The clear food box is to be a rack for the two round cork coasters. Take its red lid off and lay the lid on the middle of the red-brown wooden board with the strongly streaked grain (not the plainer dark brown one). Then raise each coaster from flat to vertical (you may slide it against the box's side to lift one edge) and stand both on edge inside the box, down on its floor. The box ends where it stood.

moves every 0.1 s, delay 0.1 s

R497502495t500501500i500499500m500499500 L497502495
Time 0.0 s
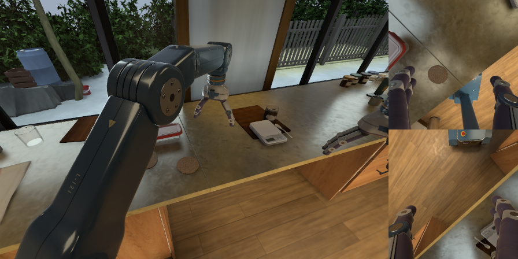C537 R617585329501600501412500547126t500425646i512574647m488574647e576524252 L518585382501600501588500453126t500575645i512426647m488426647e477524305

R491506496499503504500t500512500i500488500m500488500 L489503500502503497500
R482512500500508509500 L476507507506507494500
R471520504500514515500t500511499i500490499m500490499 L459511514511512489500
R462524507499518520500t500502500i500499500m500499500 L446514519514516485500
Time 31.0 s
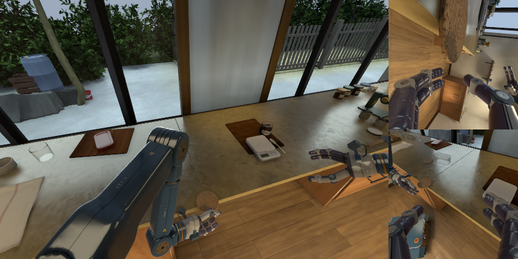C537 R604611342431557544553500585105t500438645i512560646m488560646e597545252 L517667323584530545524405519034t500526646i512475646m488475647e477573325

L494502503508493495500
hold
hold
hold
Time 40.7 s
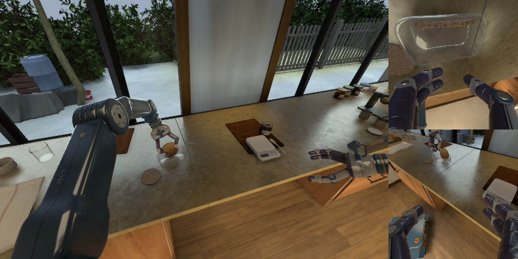C537 R604611342431557544553500585105t500438645i512560646m488560646e597545252 L470639391538589477591469528035t500526646i512475647m488475647e438553327

L501503486509529507500
L500503487509529507500
L500502488508530507500
L500501489508530507500
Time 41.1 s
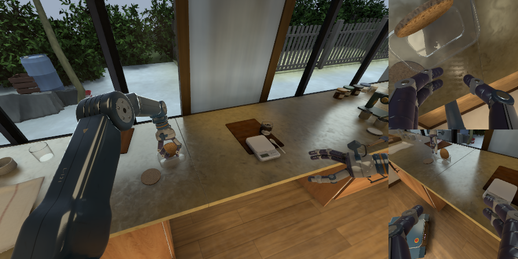C537 R604611342431557544553500585105t500438645i512560646m488560646e597545252 L471641387519595477596476483035t500526646i512475647m488475647e443547325

L501501490507529507500
L501501490507530507500
L500503490506530507500
L501502490506531507500
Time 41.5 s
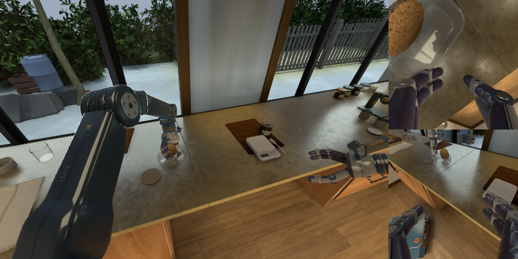C537 R604611342431557544553500585105t500438645i512560646m488560646e597545252 L472643384501598482581488442035t500526646i512475647m488475647e449542323

L501502490506531507500
L501502491506530507500
L501503492505531507500
L502504493504531507500
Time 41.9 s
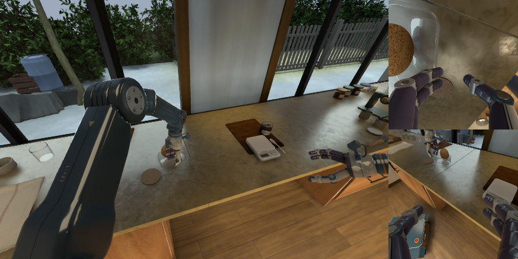C537 R604611342431557544553500585105t500438645i512560646m488560646e597545252 L473644381486599493548501412035t500526646i512475647m488475647e454537320

L502504493503531507500
L501505493503530507500
L501505494503530507500
L501505494503531507500
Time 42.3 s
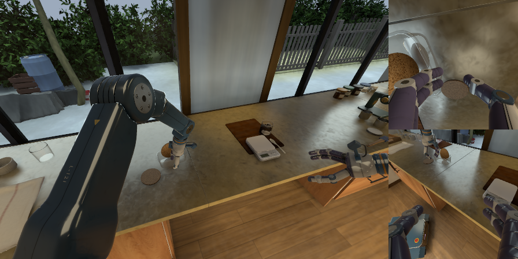C537 R604611342431557544553500585105t500438645i512560646m488560646e597545252 L474647380477597506505508400035t500526646i512475647m488475647e459534318

L501505495502531507500
L501507495502531507500
L501508496501531507500
L500508497501531507500
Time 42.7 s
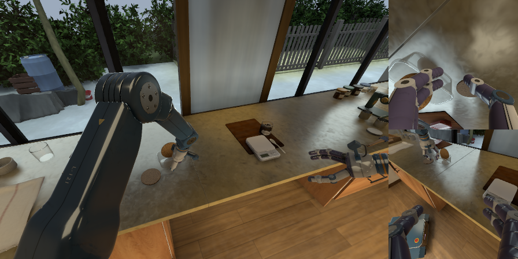C537 R604611342431557544553500585105t500438645i512560646m488560646e597545252 L476650379473594521460509409035t500526646i512475647m488475647e464532316

L499509499501530507500
L499510501500531508500
L498511503500531508500
L497510505500531508500
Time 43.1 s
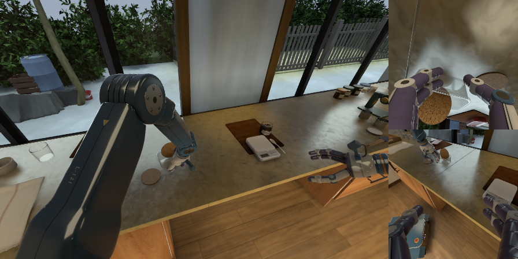C537 R604611342431557544553500585105t500438645i512560646m488560646e597545252 L477654380475591532424502435035t500526646i512475647m488475647e466533316

L496511506500530508500
L496511507500528508500
L494510509500521506500
L493509509501513503500
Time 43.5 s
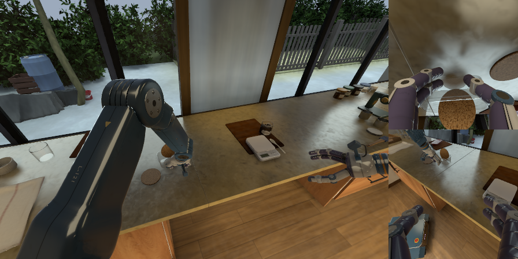C537 R604611342431557544553500585105t500438645i512560646m488560646e597545252 L477658384481589541404492472035t500526646i512475647m488475647e464536318

L492508508501506502500
L492506507501502501500
L493503502
hold
